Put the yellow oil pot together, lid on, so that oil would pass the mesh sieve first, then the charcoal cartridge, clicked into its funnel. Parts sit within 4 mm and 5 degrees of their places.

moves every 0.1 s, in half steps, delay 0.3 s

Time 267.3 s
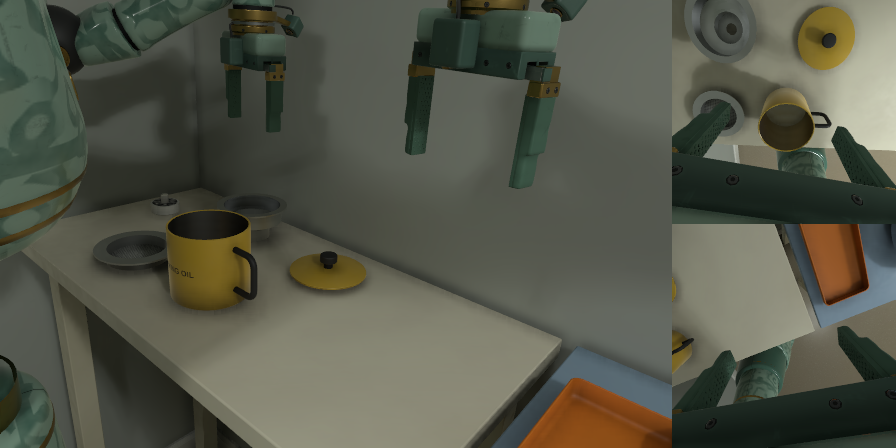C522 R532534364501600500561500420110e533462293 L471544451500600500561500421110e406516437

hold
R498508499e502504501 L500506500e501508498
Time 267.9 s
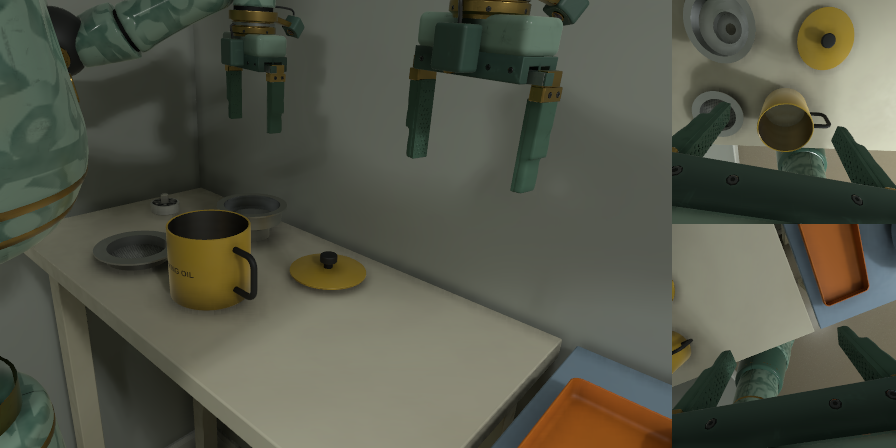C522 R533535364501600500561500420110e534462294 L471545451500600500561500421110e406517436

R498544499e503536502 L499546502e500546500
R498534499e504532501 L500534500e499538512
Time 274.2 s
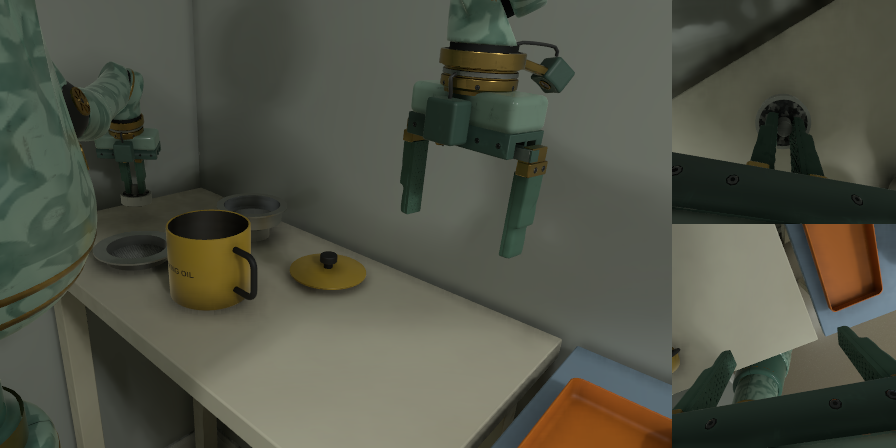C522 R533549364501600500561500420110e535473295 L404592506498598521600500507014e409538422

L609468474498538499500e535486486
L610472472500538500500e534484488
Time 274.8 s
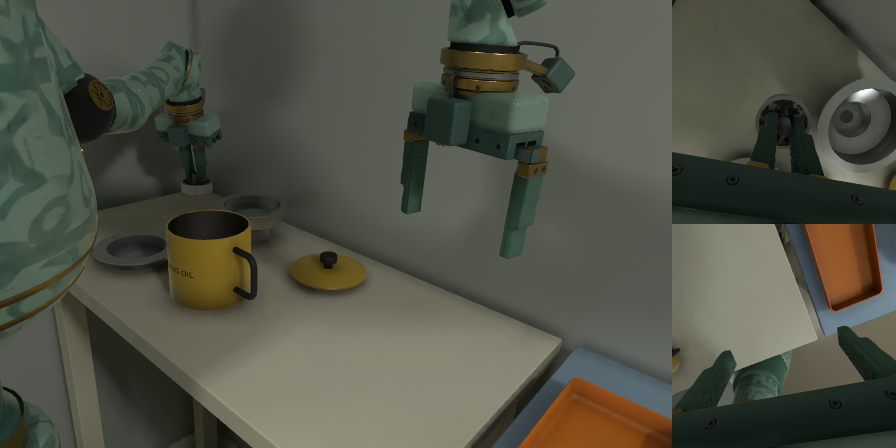C522 R533549364501600500561500420110e535473295 L438582498506598519595500468014e420535417

L577506480501526498500
L544514488500516500500
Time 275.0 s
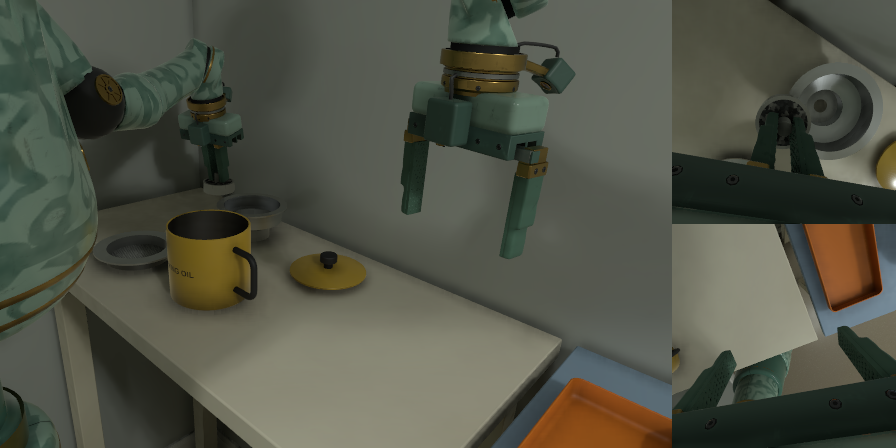C522 R533549364501600500561500420110e535473295 L450581495509598517589500455014e424533416

L519510494
hold
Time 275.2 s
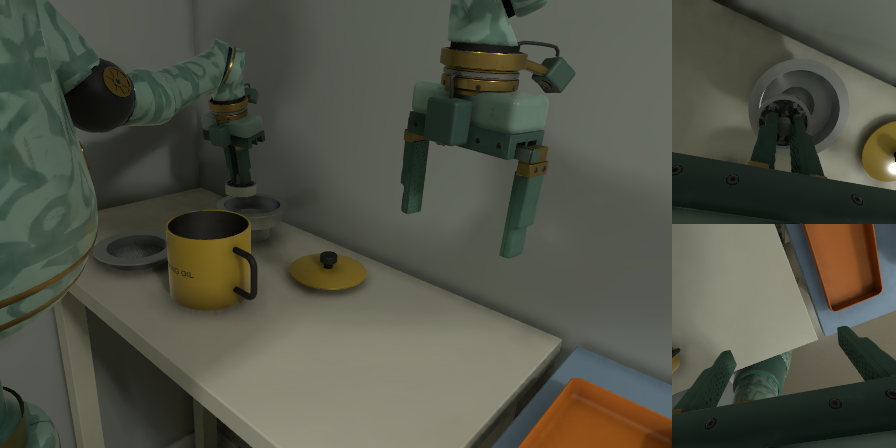C522 R533549364501600500561500420110e535473295 L460581493511598516583500445014e427530416

hold
L498500499
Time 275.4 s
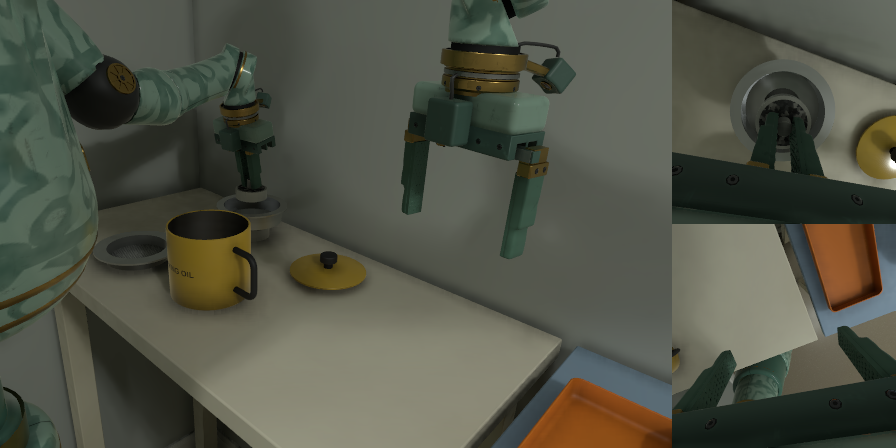C522 R533549364501600500561500420110e535473295 L464582491511598515581500441014e428529417

L498502499
L498512499
L497522500
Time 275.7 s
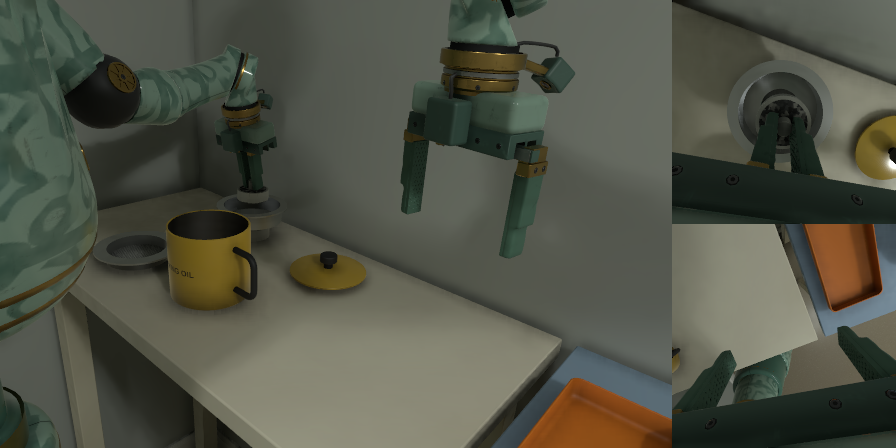C522 R533549364501600500561500420110e535473295 L464582491512598515581500441014e429529417

L497536500
L497546500503500500500
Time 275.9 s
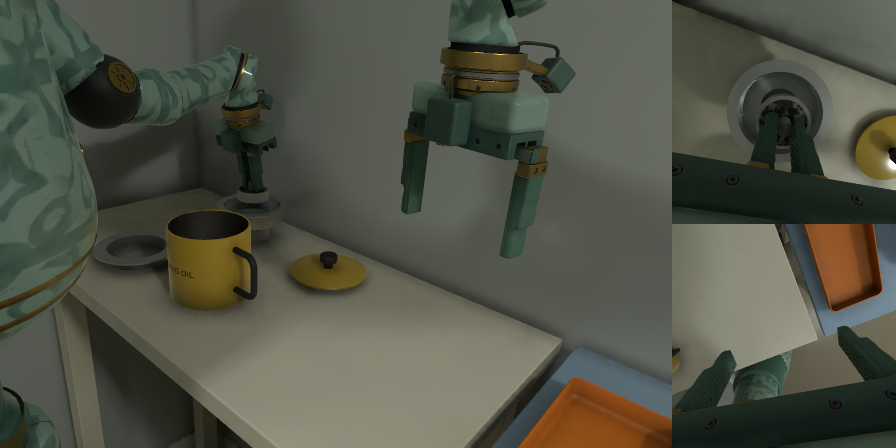C522 R533549364501600500561500420110e535473294 L464583491512598515581500441014e429529417

L498542499
L498530499
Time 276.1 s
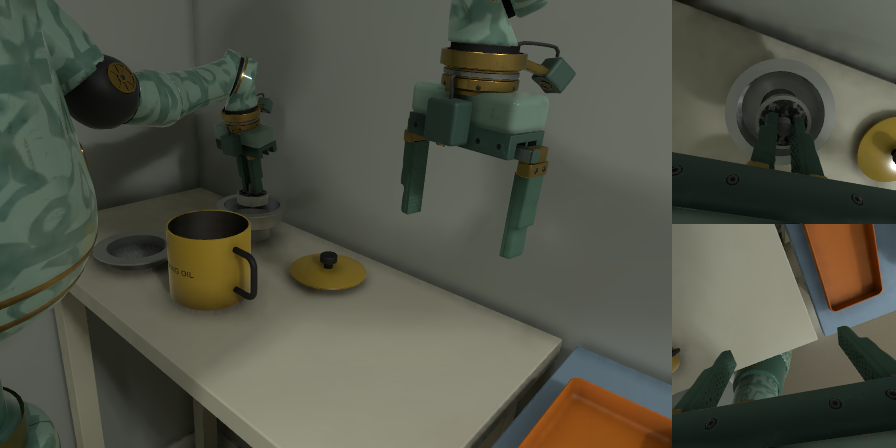C522 R533549364501600500561500420110e535473294 L464585491512598515581500441014e428529417

L498514499
hold
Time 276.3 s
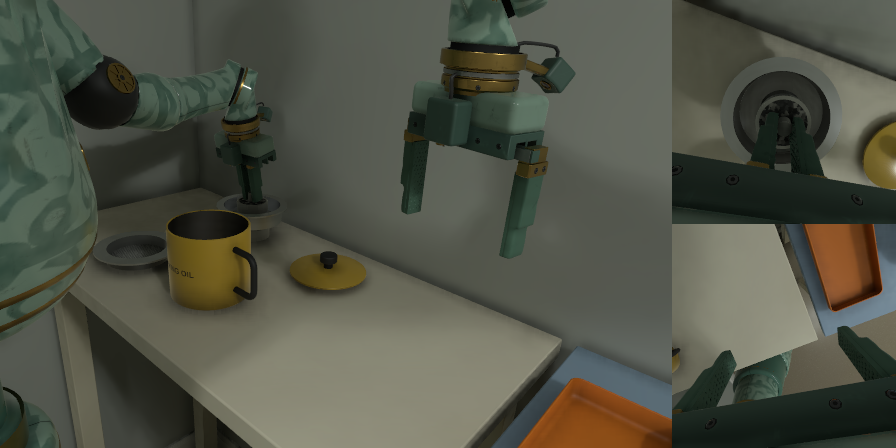C522 R533549364501600500561500420110e535473294 L464590491512598515581500441014e428530417

hold
hold
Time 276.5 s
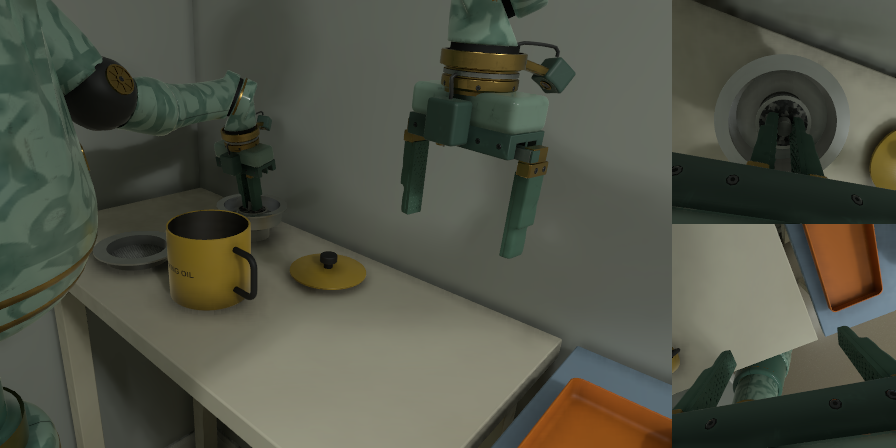C522 R533549364501600500561500420110e535473294 L464594491512598516581500441014e427530417

L500506500
L502512501
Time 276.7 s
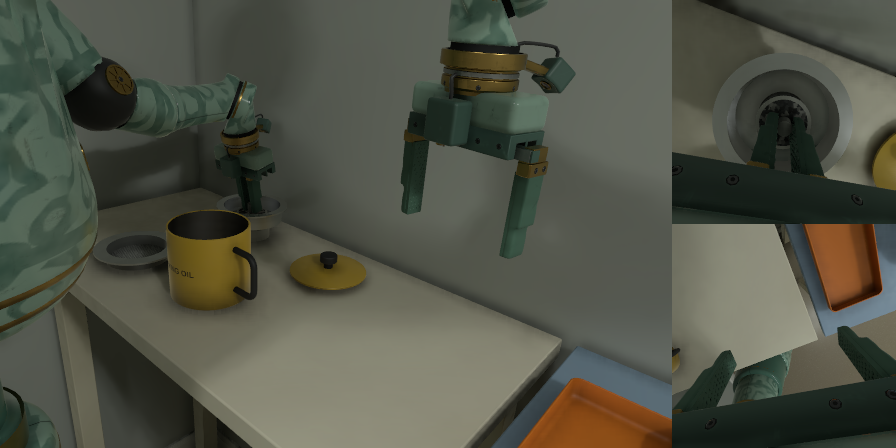C522 R533549364501600500561500420110e535473294 L464594491512598516581500441014e427530417

L500516500
L500516500
L498518499
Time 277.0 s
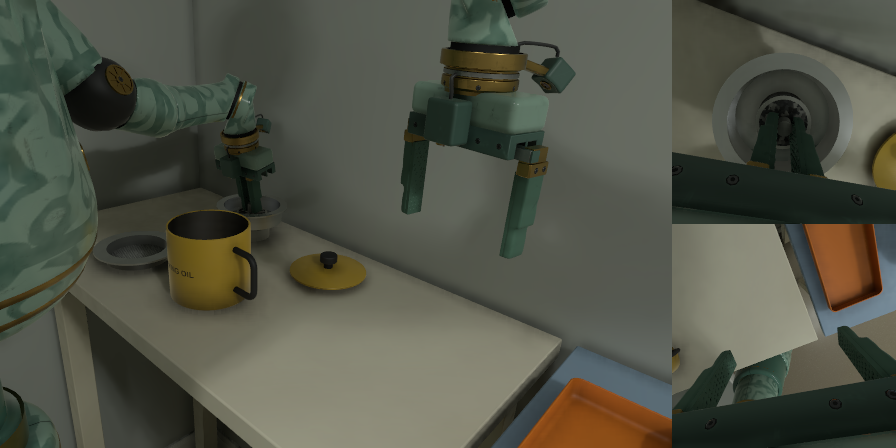C522 R533549364501600500561500420110e535473294 L464595491512598516581500441014e427530417

L500518500
L498524499
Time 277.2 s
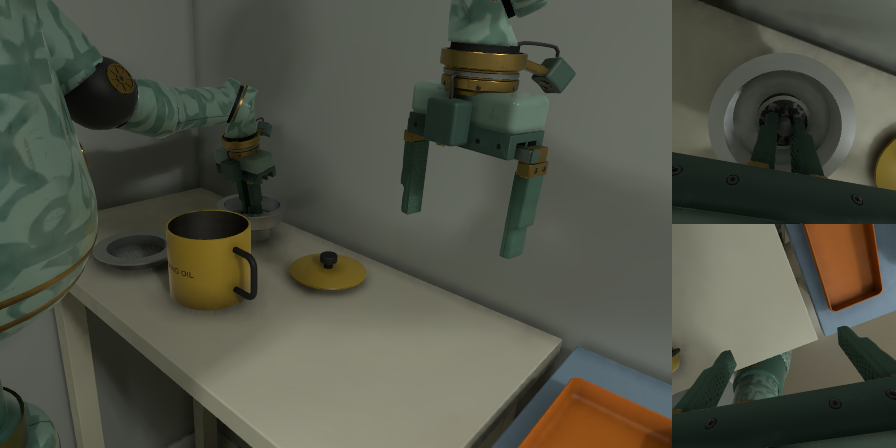C522 R533549364501600500561500420110e535473294 L464596491512598516581500441014e427530418

L498524499
L498524499
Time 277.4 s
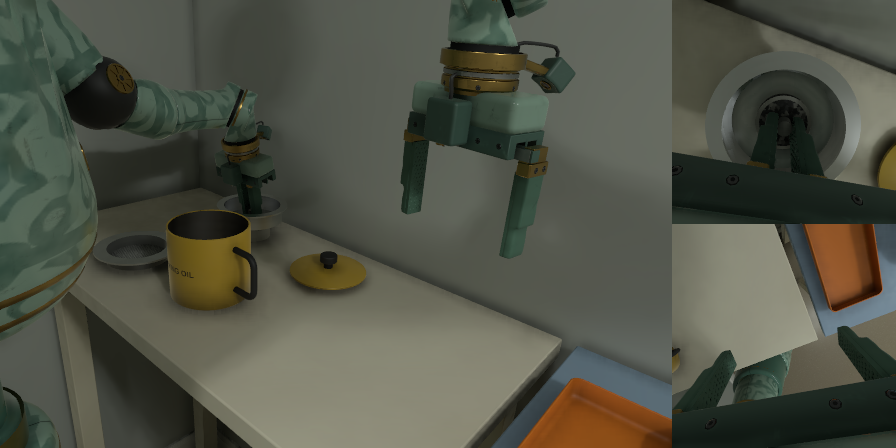C522 R533549364501600500561500420110e535473295 L464598491512598516581500441014e427530418

L498528499497502500500
hold
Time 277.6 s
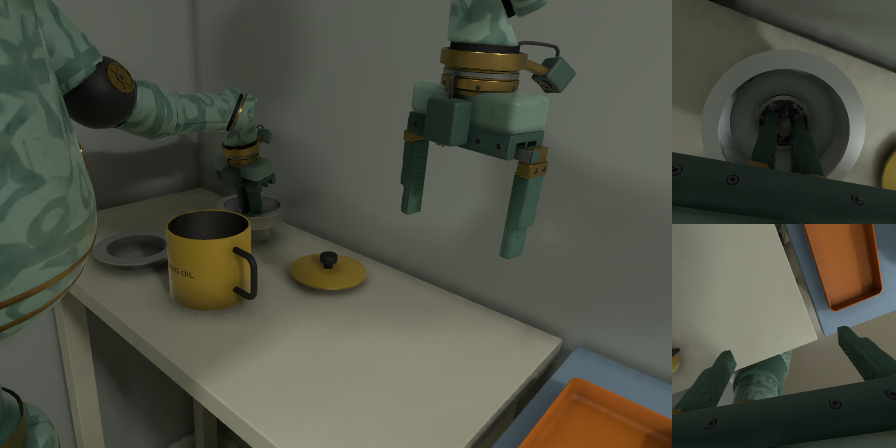C522 R533549363501600501561500420110e535473294 L464600492512598517581500441014e427530419

L498518499
L498510499
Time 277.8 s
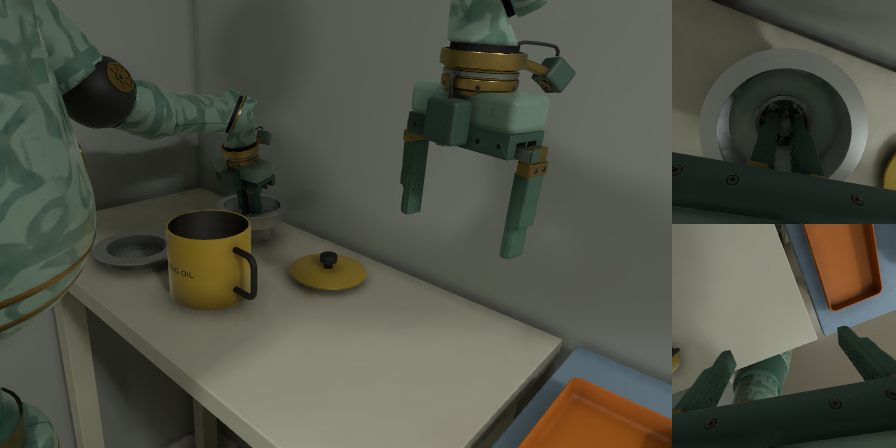C522 R533549363501600501561500420110e535473294 L464601491512598517581500441014e427530419

L498498499
L498486499
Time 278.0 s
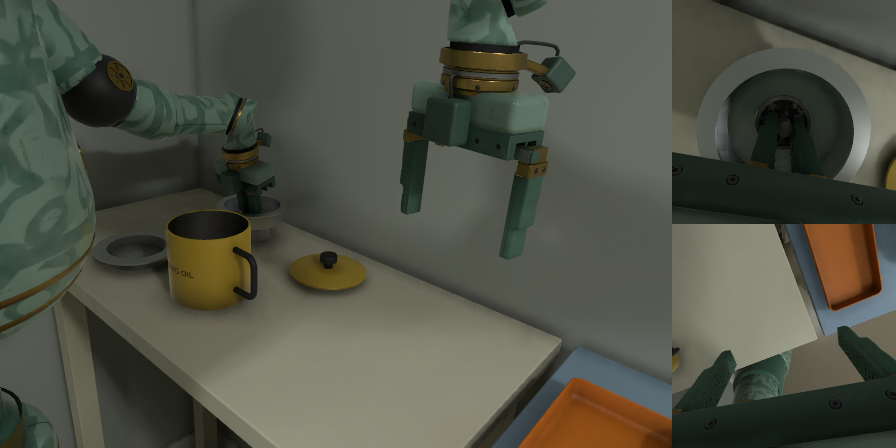C522 R533549363501600501561500420110e535473295 L464601492512598517580500440014e427530420

L498478499e497502498
L500480497
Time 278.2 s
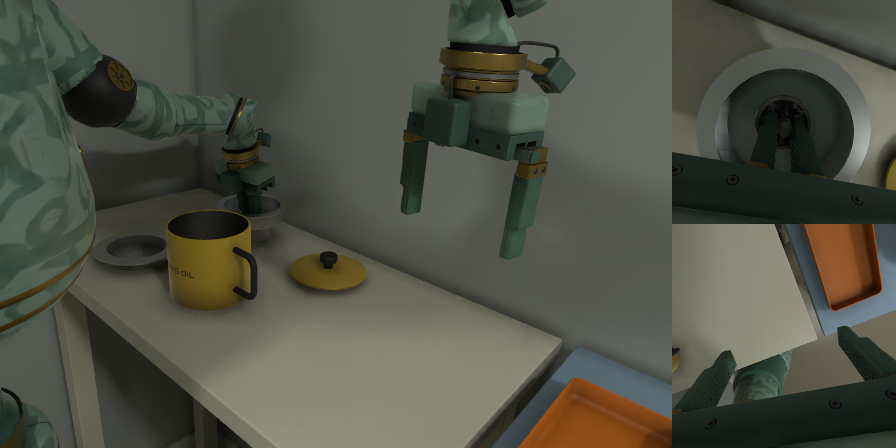C522 R533549363501600501561500420110e535473294 L464601492512598516580500440014e427530420

hold
hold
